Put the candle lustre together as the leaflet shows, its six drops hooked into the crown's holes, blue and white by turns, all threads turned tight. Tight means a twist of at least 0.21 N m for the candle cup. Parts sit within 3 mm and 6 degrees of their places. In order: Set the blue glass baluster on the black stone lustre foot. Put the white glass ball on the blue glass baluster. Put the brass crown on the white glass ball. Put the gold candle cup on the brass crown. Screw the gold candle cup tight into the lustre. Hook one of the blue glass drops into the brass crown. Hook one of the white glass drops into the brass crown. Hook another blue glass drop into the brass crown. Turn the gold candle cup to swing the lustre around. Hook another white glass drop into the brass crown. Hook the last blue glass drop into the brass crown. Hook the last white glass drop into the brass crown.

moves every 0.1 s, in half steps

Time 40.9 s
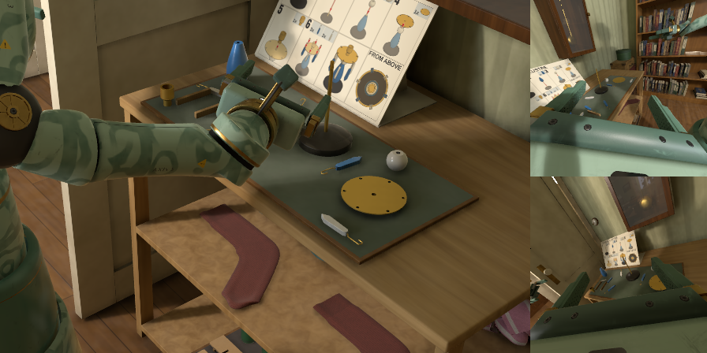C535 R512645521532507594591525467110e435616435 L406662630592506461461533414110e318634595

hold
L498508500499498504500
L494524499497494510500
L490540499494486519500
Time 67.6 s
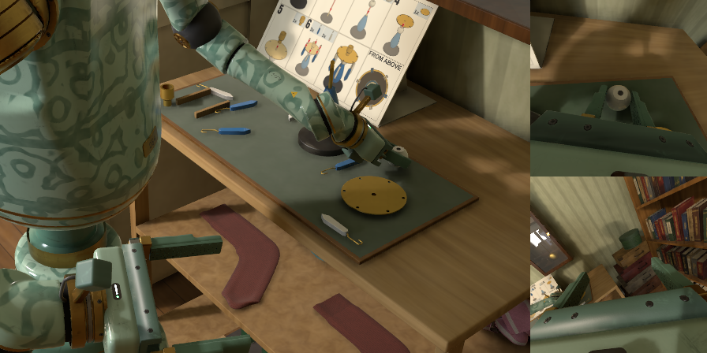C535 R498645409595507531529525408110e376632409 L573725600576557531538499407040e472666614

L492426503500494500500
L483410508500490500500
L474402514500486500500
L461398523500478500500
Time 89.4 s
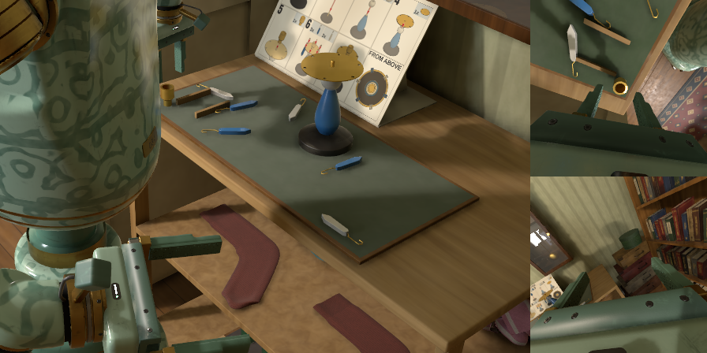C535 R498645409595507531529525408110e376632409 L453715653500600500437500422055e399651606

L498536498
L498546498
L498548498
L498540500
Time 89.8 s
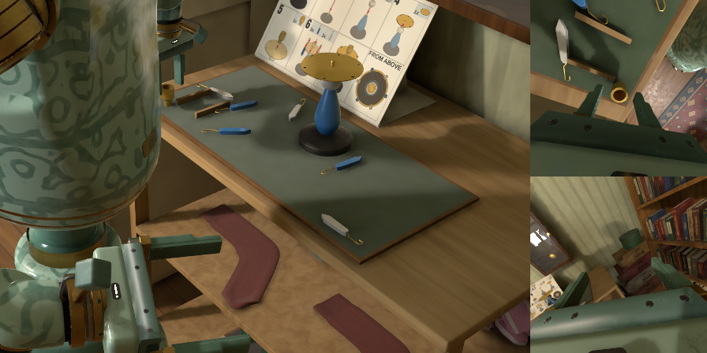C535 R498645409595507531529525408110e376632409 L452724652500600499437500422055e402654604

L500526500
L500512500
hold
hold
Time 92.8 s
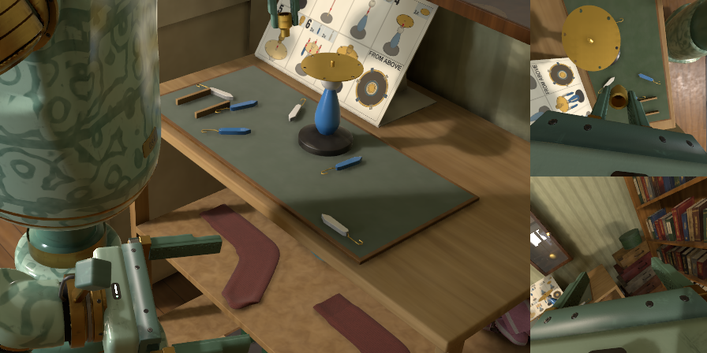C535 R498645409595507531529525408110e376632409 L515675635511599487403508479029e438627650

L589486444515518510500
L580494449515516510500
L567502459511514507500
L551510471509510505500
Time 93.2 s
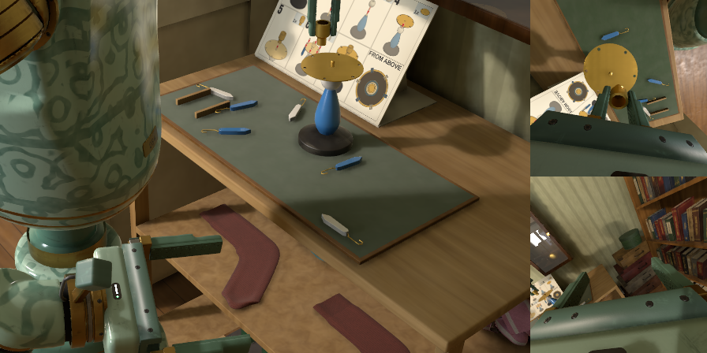C535 R498645409595507531529525408110e376632409 L532674624502600497400502492029e466608654

L532516484504506501500
L517518492502504500500
L506514497
L502506500500500500500
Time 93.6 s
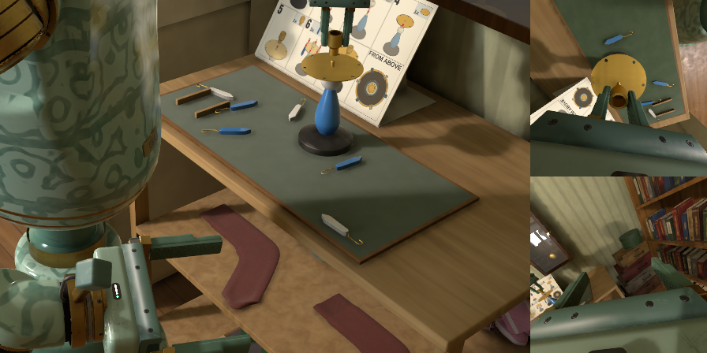C535 R498645409595507531529525408110e376632409 L537678622501600499400501495029e475600652

hold
hold
hold
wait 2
L500502500500482500500
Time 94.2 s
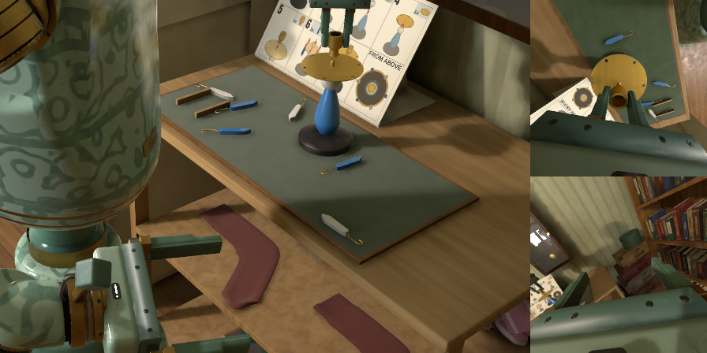C535 R498645409595507531529525408110e376632409 L537678622500600499400500495029e475599652

L500504500500466500500
L500506500500468500500
L500508500500478500500
L500508500500488500500
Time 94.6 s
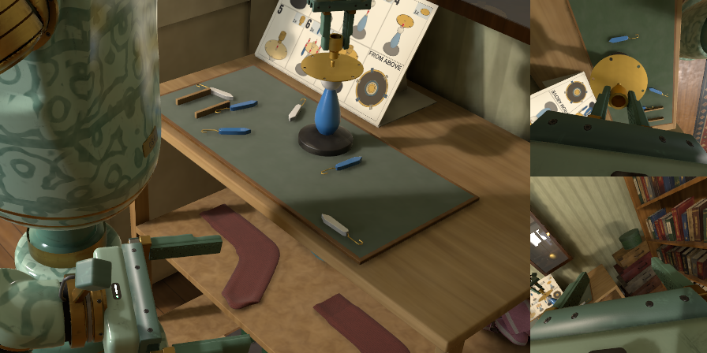C535 R498645409595507531529525408110e376632409 L537679622500600499403500474029e476599652

L500508500
L498508500
L498510500
L500510500
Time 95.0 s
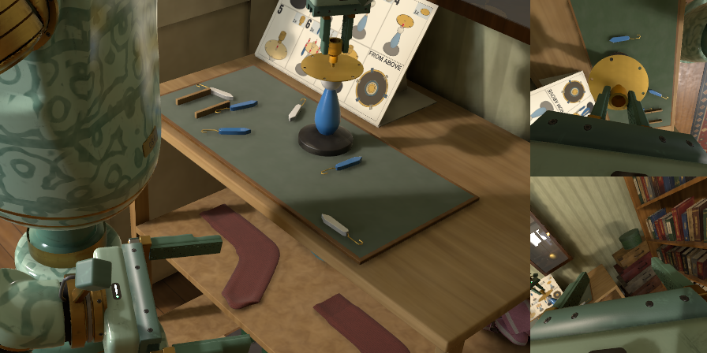C535 R498645409595507531529525408110e376632409 L537681622500600499404500472029e477598651

L500510500
L500506500
hold
hold
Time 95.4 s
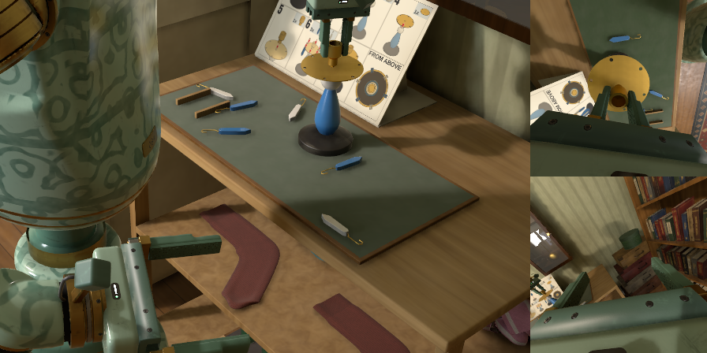C535 R498645409595507531529525408110e376632409 L537683622500600499404500473029e478598651

hold
L500502500500530500500
L500502500500562500500
L500502498500590500500
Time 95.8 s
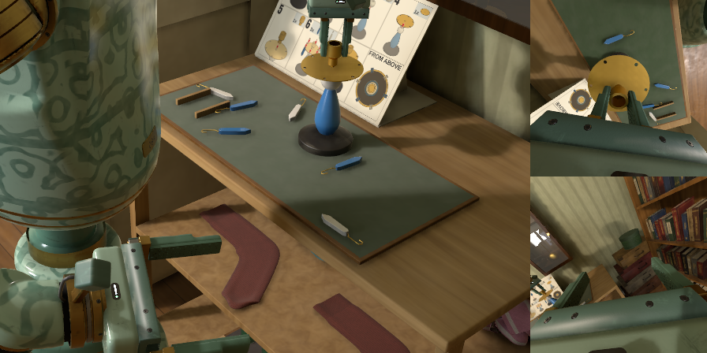C535 R498645409595507531529525408110e376632409 L537683622500600499400500501029e478598651

L500502498500608498500
L500502500500620498500
L500502500500622498500
L500502500500620498500
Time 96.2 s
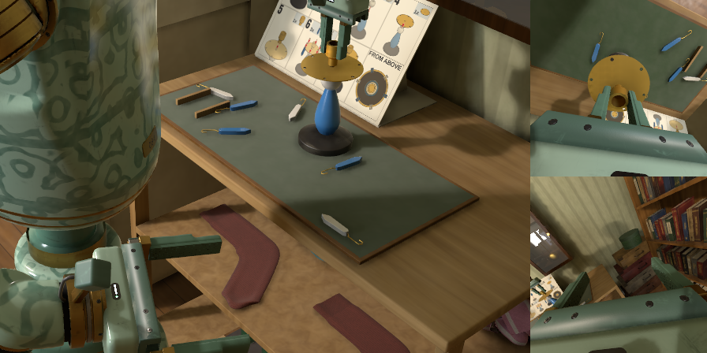C535 R498645409595507531529525408110e376632409 L537683622500600499434501575029e478598651

L502502498500620498500e498504498
L502502498500622498500
L502502498500622498500
L502502498497622496500
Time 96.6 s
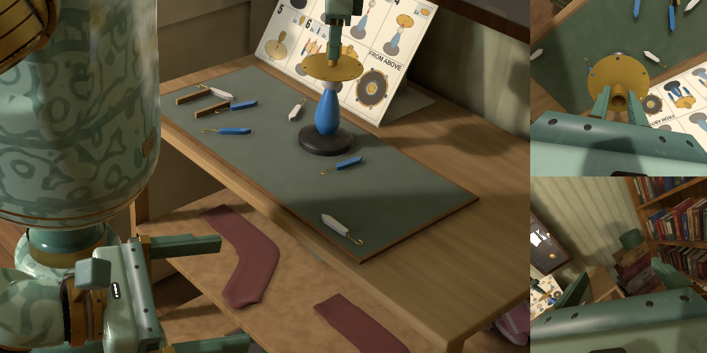C535 R498645409595507531529525408110e376632409 L537683622499600500515500599029e478598651

L502502498497622496500
L502502498498622498500
L502502498500622498500
L502502498500622498500
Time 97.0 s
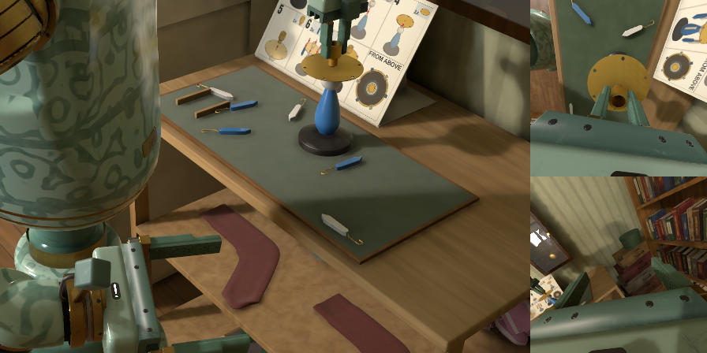C535 R498645409595507531529525408110e376632409 L537683622500600500586500552029e478598651

L502502498498622498500
L502502498498622498500
L502502498498622498500
L502502498498620498500
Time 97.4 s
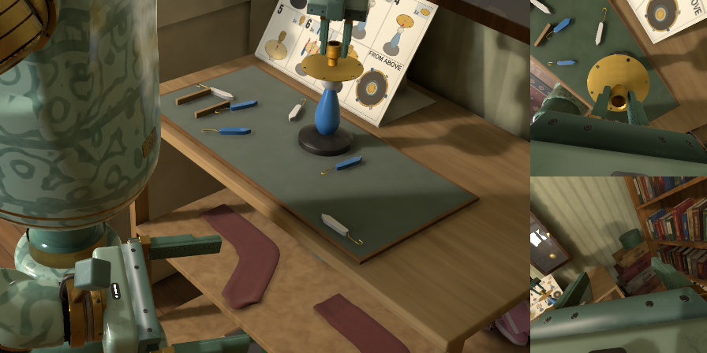C535 R498645409595507531529525408110e376632409 L537683622500600500595500468029e478598651

L501502496498620498500
L501502496498622498500
L499502496498622498500
L499502496498622498500
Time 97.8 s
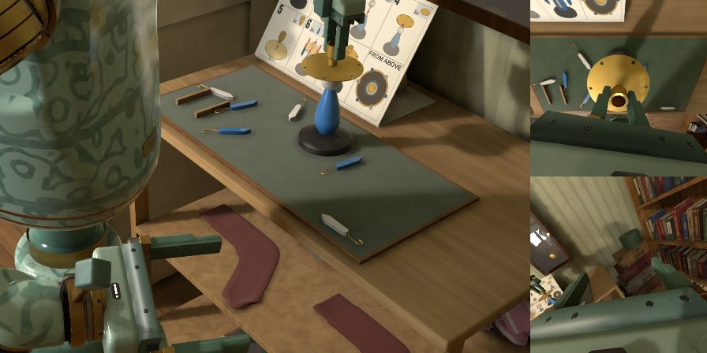C535 R498645409595507531529525408110e376632409 L537683622500600500536500407029e479597651

L499502496498622498500
L499502496498622498500
L499502496498618498500e494508501
L500502498498598498500
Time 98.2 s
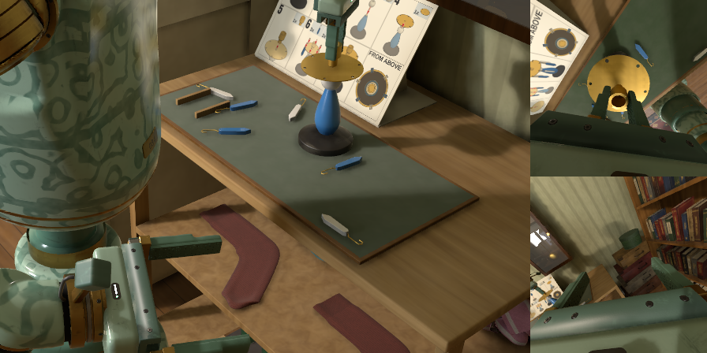C535 R498645409595507531529525408110e376632409 L537683622500600500455500411029e479598651

L500502498498572498500
L500502498498540498500
hold
hold
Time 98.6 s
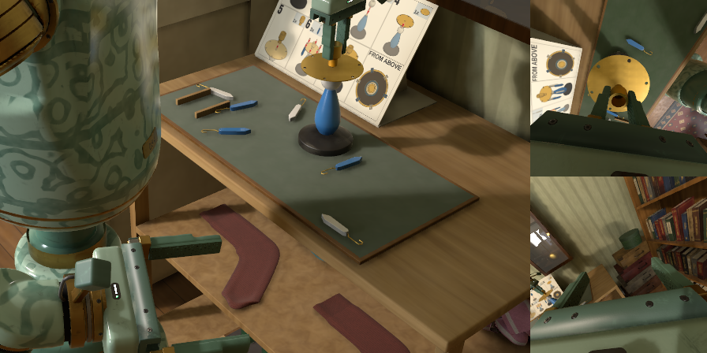C535 R498645409595507531529525408110e376632409 L537683622500600500434500425029e478598651

hold
L500502498498480500515
L500502498498454500500
L500502498498422500500
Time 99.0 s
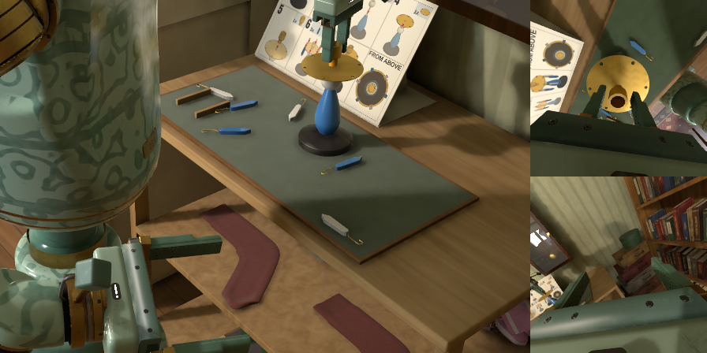C535 R498645409595507531529525408110e376632409 L537683622500600499453499412044e478598651

L500500500498398500500
L500500500500386500500
L500500500500384500500
L500498500500384500500
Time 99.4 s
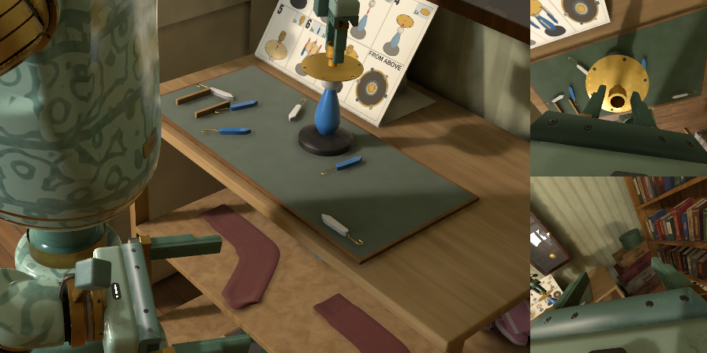C535 R498645409595507531529525408110e376632409 L537683621500600499532499405044e479597651

L498498500500382500500e498500500
L498500500500384502500
L500500500498384502500e500500500
L500498500498384500500
